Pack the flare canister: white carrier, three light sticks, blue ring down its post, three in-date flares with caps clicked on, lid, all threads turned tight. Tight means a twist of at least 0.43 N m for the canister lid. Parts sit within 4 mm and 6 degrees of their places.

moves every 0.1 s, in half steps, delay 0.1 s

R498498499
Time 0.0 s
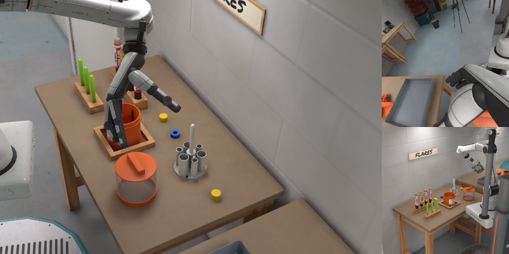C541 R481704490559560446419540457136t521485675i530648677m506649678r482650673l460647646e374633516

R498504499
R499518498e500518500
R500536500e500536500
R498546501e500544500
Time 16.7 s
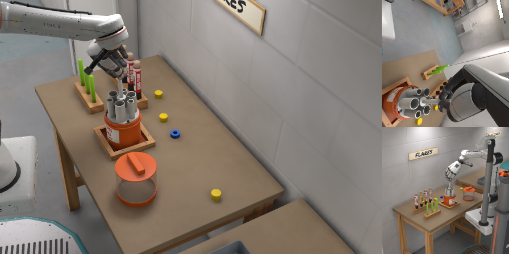C541 R450725577536588530430505571003t522556675i530579677m505581678r482576673l461579655e354649511

R501508502
R499512498t497508497m501493497
R499514498
R499516498
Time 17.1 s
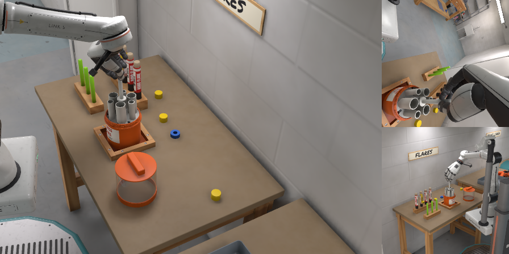C541 R450727578535588531427505568003t522556675i530579677m505581678r482576673l461579655e357649512

R498518499
R498512499
hold
hold
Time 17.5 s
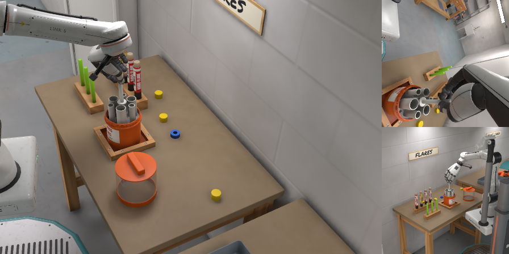C541 R450730578535588531427505568003t522556675i530579677m506581678r482576673l461579655e358649512

hold
R499520498
R499544498
R499560498
R499562498
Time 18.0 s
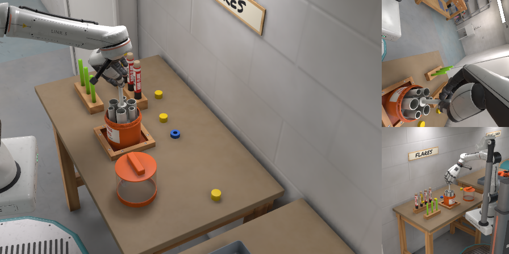C541 R450735578535588531427505568003t522556675i530579677m506581678r482576673l461579655e359649512

R499562498
R499558498
R498542499
R497526497t498506498i500499500m501495498
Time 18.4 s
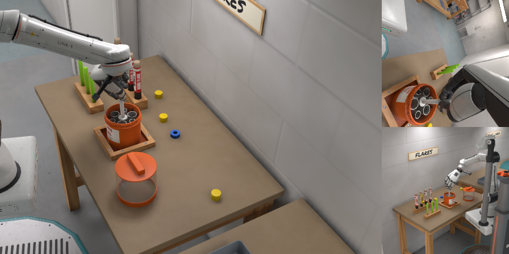C541 R450749578535588531427505568003t522556675i530579677m506581678r482576673l461579655e363649514

Rt499502499m500498499
Rt500499500i500501500m500501500r500501500l500501500
R498496501t500499500i500502500m500502500r500502500l500502500
R500494500t500499500i500503500m500502500r500503500l500503500
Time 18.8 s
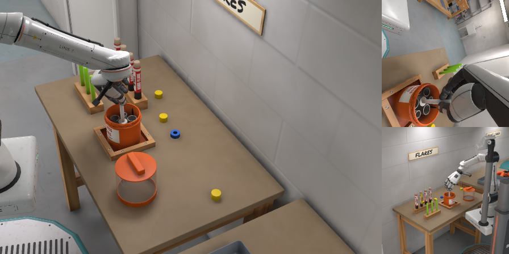C541 R450752578535588531427505568005t522554676i530579677m505582678r482576673l461579655e364649514

Rt500498500i500503500m500502500r500503500l500503500
Rt500494500i500506500m500506500r500507500l500507500
Rt500486501i500512501m500511500r500512499l501512500
Rt499482500i500512501m500511500r500513500l501513500
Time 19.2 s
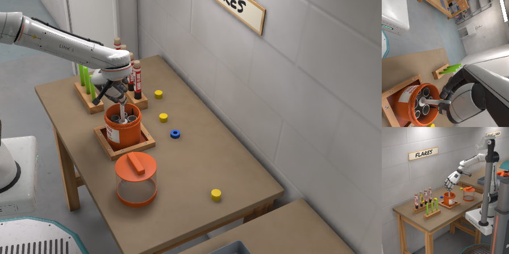C541 R450752578535588531427505568013t522551676i530583677m506585678r482581673l461584655e364649514

Rt499489501r500512500l500511500
Rt500497500
R499498498i500501500
R498482499i500501500
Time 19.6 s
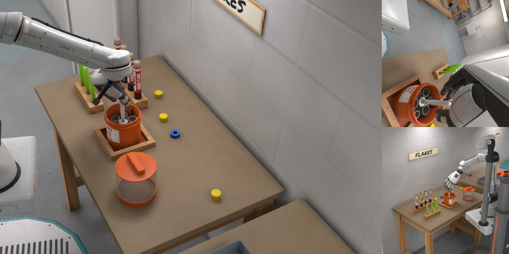C541 R450752578535588531427505568039t521535677i530595678m506596678r482596672l461599655e364649514

R498460499
R499452498
R499456498
R500474500
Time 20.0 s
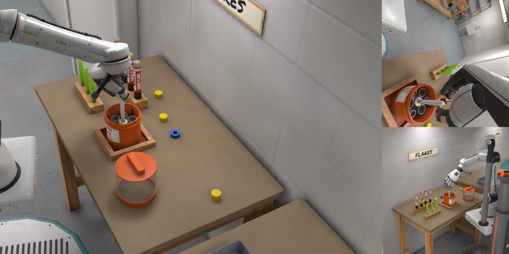C541 R450745578535588531427505568038t521537676i530596678m506596678r482597672l461599655e361649513

R500490500
hold
hold
hold
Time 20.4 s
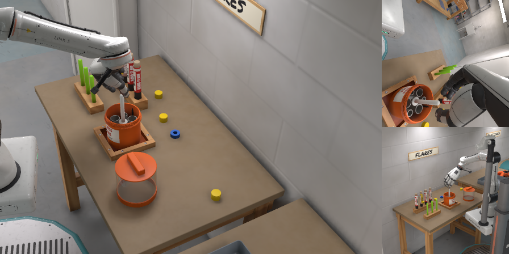C541 R450742578535588531427505568038t521537676i530596678m506596678r482597672l461599655e361649513

R499498498t500497501i500506501m500497498
Rt499483503i497521503m501481485r501487493l501496499
Rt499464502i494536502m502469461r502464469l506475488
Rt500456498i492537498m503470445r503463446l510457463
Rt501466496i494530495m502489451r501480440l508464441
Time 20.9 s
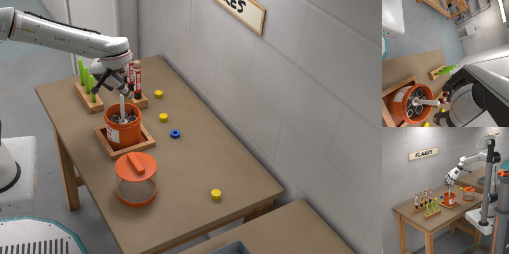C541 R450742578535588531427505568057t520518679i527619681m507575659r484578661l463589652e361649513

Rm501497474r501495461l502485448
Rm500498490r501500480l500499474
Rm500500494l500502491
Rm500501495r500501495l500501496
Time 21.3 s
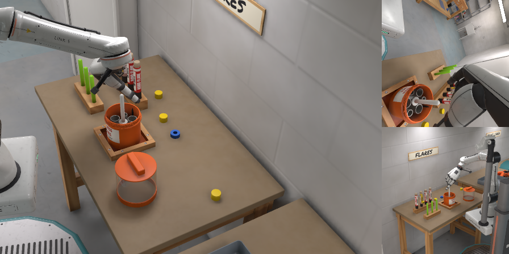C541 R450742578535588531427505568099t521485675i521648676m509561611r486557599l470555589e361649513

Rr500500497l501500497
Rl500500498
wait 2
R497496503t500505501i500488502
R494492506t500511501i500483502l501500500
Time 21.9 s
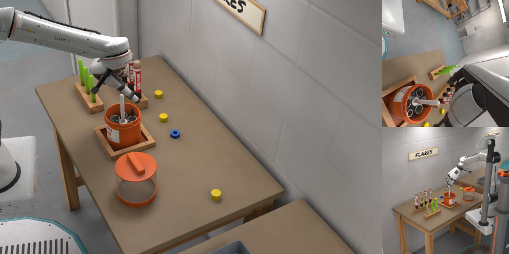C541 R450742578535588531427505568100t521484675i521648676m509562606r486557594l469555585e361649513

R490488509t500513501i500485501
R489488512t500513500i500489500
R488486514t500512500i500489500
R486484517501498502500t500512500i500488500
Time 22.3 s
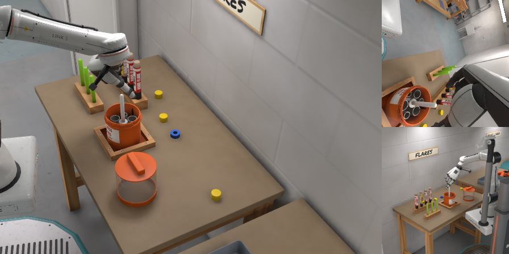C541 R448740580535588531427505568075t522499677i521629678m509562606r486557594l470555585e359649512

R484484522t500513500i500489500
R482484524t500512500i500489500
R478486525t500511500i500488500
R478488525502498501500t500510500i500488500
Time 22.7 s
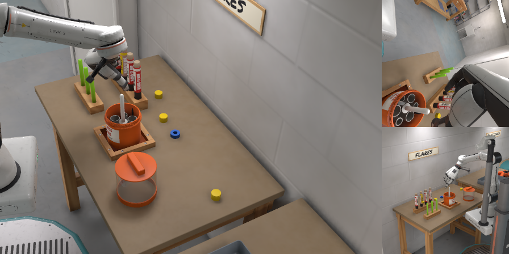C541 R445737585534589531427505568052t522515677i521614678m509562606r486557594l470555585e357649512

R477490528t500510500i500488500
R477492528t500510500i500494500
R477496528t500510500i500494500
R477500528t500499500i500498500
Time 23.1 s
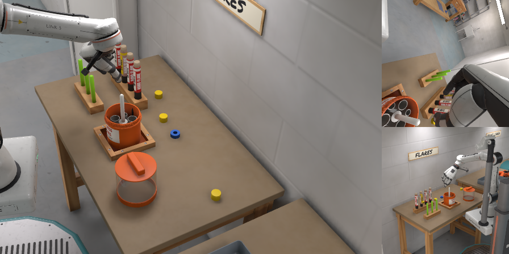C541 R440735591534589532426504567032t521528677i522600678m509562605r486557594l470555585e355649511

R477502528502498501500t500502500i500493499m500500499r500501499l500500499
R477504528i500498500m500501500r500501500l501500500
R477508528t500505500l500500501
R477508528t500505500m500500501r500500501l500500501
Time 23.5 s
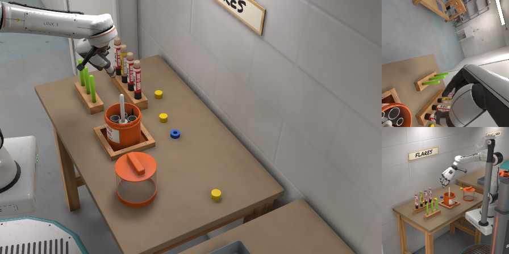C541 R435735598533589532426503567026t522531677i522596678m509562605r486557593l470555584e355649511

R479508527504498501500t500504499i500495499m500500499r500500499l500500499
R478510525t500502500i500499500m500500501r499500500l501500500
R478514525i499500500m500500501
R478514525m500500501r500500501
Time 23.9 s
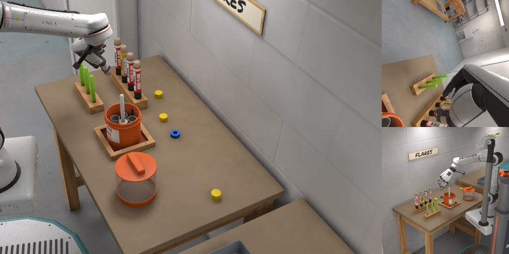C541 R430738605533588534425502566021t522536676i522594678m509562605r486557593l470555584e355649510

R478514525
R478512525502498501500
R478514525
R480516525
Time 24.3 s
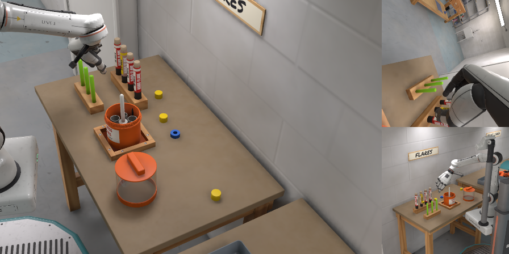C541 R426741611532588534425502566022t522536677i521596678m509562606r486557594l470555585e356649511

R480516525
R482516522
R481516520502498501500
R483516520
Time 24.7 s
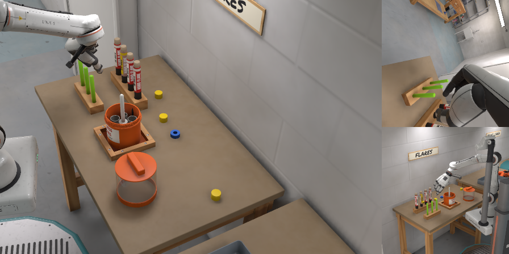C541 R421745617532588534425502566022t522536677i521596678m509562606r486557594l470555585e357649512

R486514517
R487512512
R489510512
R490508509
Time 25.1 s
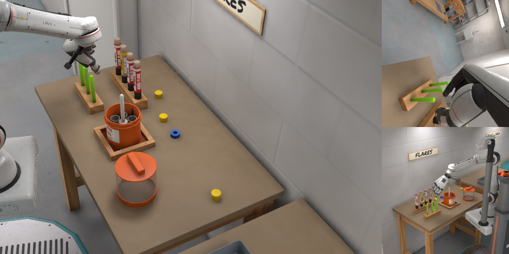C541 R418748621531588535424501565022t522536677i521596678m509562606r486557594l470555585e359649514

R494506506
R497504503502498501500
R498500501
R499498498
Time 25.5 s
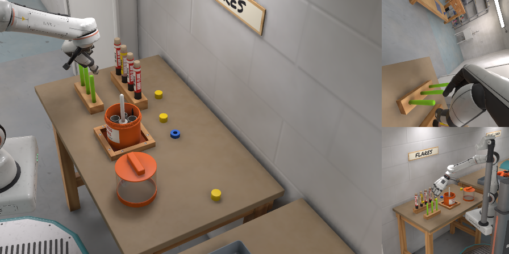C541 R417750623531588535424500565022t522536677i521596678m509562606r486557594l470555585e360649515

hold
hold
R501518496t499506500i500494500
R502536493
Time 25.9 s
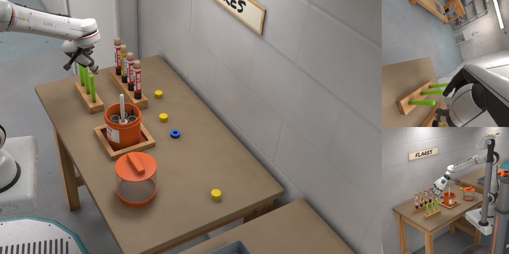C541 R417751623530588536424500565021t522536677i521596678m509562606r486557594l470555585e360649515

R502540493t500505500i500494500
R503534495500502500500t500505500i500494500
R499524496t500504500i500494500
R499512498t500504500i501493500
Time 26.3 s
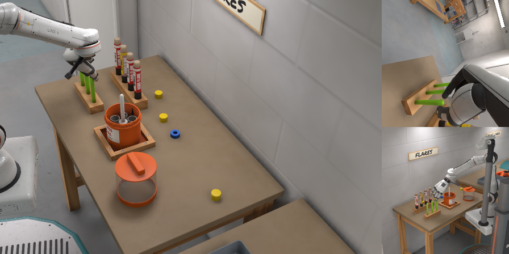C541 R417759622530588535424500565010t521544677i522588679m509562606r486557594l470555585e363649517

R499504498t500505500i501493500
Rt500505500i501493500
Rt500501500i500497500
Rt501504499i501495498m500500499r500500499l500500499
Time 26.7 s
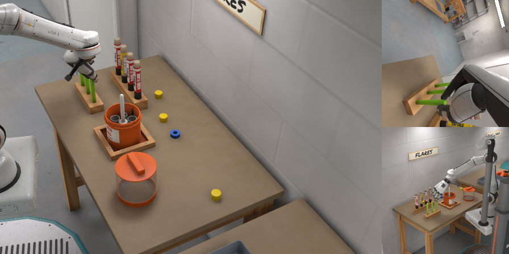C541 R417760622531588536424500565003t521547677i523581679m509562606r486557594l470555585e363649518

Rt501508497i501492496m500499495r500500496l500500496
Ri501492497l501500496
R499496498t501509498i502491498m500500495r500500496l501501496
R499476498m500500495r500500496l501501496
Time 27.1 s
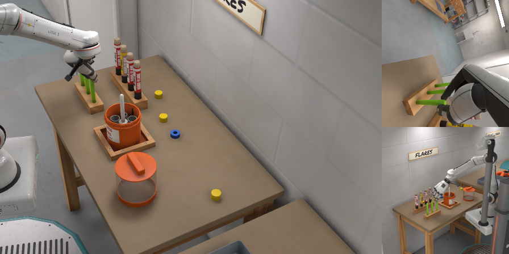C541 R417760622530588535424500565002t521548676i523581678m509561601r486557590l470556581e363649518

R501450496500502500500r500500496
R504422493500504500500i501491497m500500496r500501496l500501497
R508406485500506500500m500500496r500501496l500501497
R515406468500506500500
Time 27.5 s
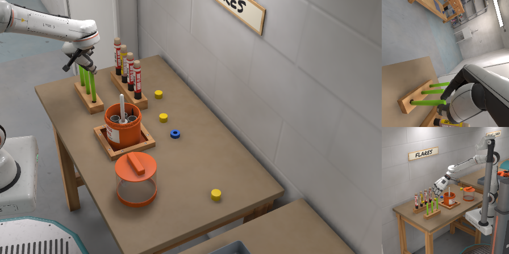C541 R417748621531588535425500567002t522548677i523580679m509562596r486557585l470557577e359649514

R525414451500508500500m500500496r499501496l500501497
R533430436500508500500
R539444423498508501500m500501497r499501497l500501498
R544452418498508501500m500502498r500502498l500501498
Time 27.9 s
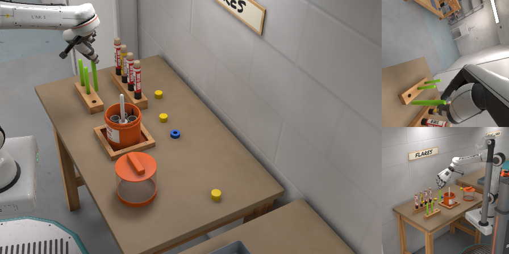C541 R423731610533588534429499571002t522548677i523580679m509562591r486558581l469558574e351649507

R545454415498508501500
R545456415498508501500
R547458414498510499500
R545466415496510499500
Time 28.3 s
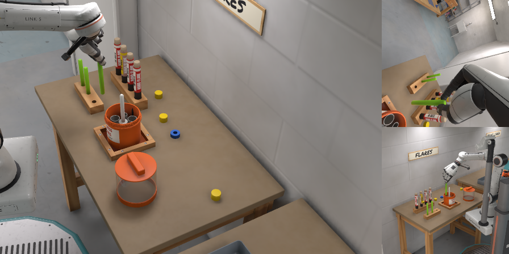C541 R433721592535588533433499575003t522548677i523580679m509564590r486560579l469559572e344650506

R542480418496508501500
R536512434498508501500
R527548452498508499500
R513576473498508499500
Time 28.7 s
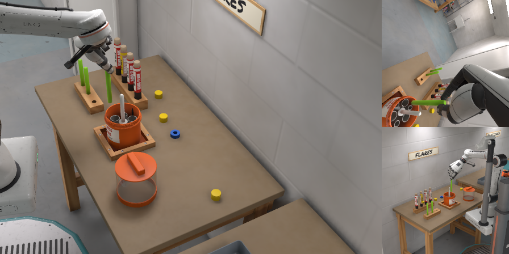C541 R441720576536588530438499578003t522548677i523580679m509564590r486560579l469559572e343650508

R505586488498506499500
R501574496498504499500
R499552498
R498526499
